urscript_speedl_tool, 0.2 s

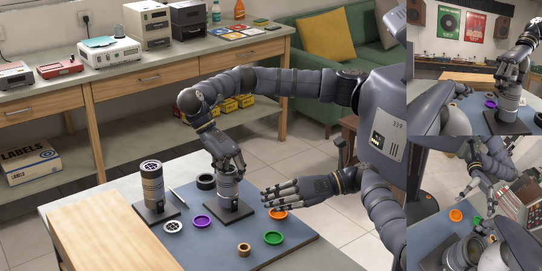R 35 677 1057, 0 100 1, 78 1 -63, 52, tips 14 12 124, 24 80 125, 6 80 125, -10 42 56, -22 42 50. L 166 706 994, -72 57 39, 67 41 62, 96, tips 15 12 123, 21 -106 124, 4 -106 125, -13 -107 122, -28 -104 102. Camera 814, -2 47 88, 100 5 0

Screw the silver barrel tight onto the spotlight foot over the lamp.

speedl(in_tool([0.002, 0.000, 0.001, 0.01, 0.00, 2.01]), a=5) # right
rq_move(155) # right
set_thumb([0.000, 0.000, 0.000]) # right
set_index([0.000, 0.000, 0.000]) # right
set_middle([0.000, 0.000, 0.000]) # right
set_ring([0.000, 0.000, 0.000]) # right
set_little([0.000, 0.000, 0.000]) # right
speedl(in_tool([0.000, 0.000, 0.000, 0.00, 0.00, 0.00]), a=5) # left
rq_move(0) # left
set_thumb([0.000, 0.000, 0.000]) # left
set_index([0.000, 0.000, 0.000]) # left
set_middle([0.000, 0.000, 0.000]) # left
set_ring([0.000, 0.000, 0.000]) # left
set_little([0.000, 0.000, 0.000]) # left
